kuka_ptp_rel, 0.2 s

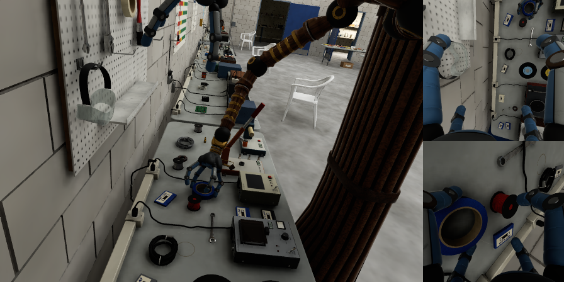R joints 32 52 -132 68 45 -3 58, 609 6 804, 28 59 -76, 87 17 46, 137, tips 0 -87 178, 70 0 179, 0 70 179, -79 9 178. L joints 67 89 -71 104 -85 89 -98, 704 379 1499, 25 -21 -94, -70 -71 -2, 195, tips 0 110 179, 110 0 179, 0 -110 179, -110 0 179. Torso joints 653. Camera 631 1132 1588, -4 -90 -43, -99 -2 12

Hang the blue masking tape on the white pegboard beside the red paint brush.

R: PTP_REL {A1 2.29, A2 1.07, A3 1.18, A4 4.34, A5 -0.79, A6 -3.24, A7 -0.44}
R: GRIP(124.4)
R: SET_thumb({thumb_x 0.0, thumb_y -1.1, thumb_z -0.4})
R: SET_index({index_x 1.1, index_y 0.0, index_z -0.1})
R: SET_ring({ring_x -1.5, ring_y 0.1, ring_z -0.2})
L: PTP_REL {A1 0.03, A2 0.00, A3 0.01, A4 0.06, A5 0.00, A6 0.00, A7 0.02}
